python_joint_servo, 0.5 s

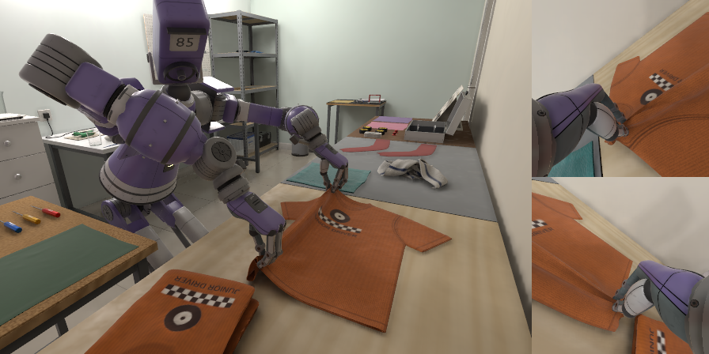R joints -14 134 26 110 -118 33 -103, 574 -257 60, 0 0 -100, 100 0 0, 0, tips 16 37 125, 22 50 126, 2 48 124, -12 47 122. L joints 104 48 -71 112 -134 80 -119, 574 154 59, 0 0 -100, -100 0 0, 1, tips 15 -35 125, 21 -51 126, 1 -51 125, -13 -47 122. Torso joints 302. Base. Camera 839 -703 418, -48 81 -34, 87 50 -2
right.servo_j([-0.248, 2.337, 0.451, 1.921, -2.051, 0.575, -1.790])
right.gripper.move(0.000)
right.move_thumb(0.016, 0.037, 0.125)
right.move_index(0.022, 0.050, 0.126)
right.move_middle(0.002, 0.048, 0.124)
right.move_ring(-0.012, 0.047, 0.122)
left.servo_j([1.814, 0.833, -1.236, 1.952, -2.332, 1.398, -2.069])
left.gripper.move(0.001)
left.move_thumb(0.015, -0.035, 0.125)
left.move_index(0.021, -0.051, 0.126)
left.move_middle(0.001, -0.051, 0.125)
left.move_ring(-0.013, -0.047, 0.122)
torso.move(0.302)
base.move(0.000, 0.000, 0.000)

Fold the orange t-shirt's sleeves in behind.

right.servo_j([-0.035, 2.354, 0.415, 1.934, -1.735, 0.617, -2.035])
right.move_thumb(0.020, 0.075, 0.105)
right.move_index(0.018, 0.026, 0.113)
right.move_middle(0.005, 0.040, 0.119)
left.servo_j([1.946, 0.824, -1.163, 1.962, -2.186, 1.534, -2.114])
left.gripper.move(0.000)
left.move_thumb(0.020, -0.076, 0.104)
left.move_index(0.018, -0.026, 0.113)
left.move_middle(0.004, -0.039, 0.119)
left.move_ring(-0.012, -0.048, 0.122)
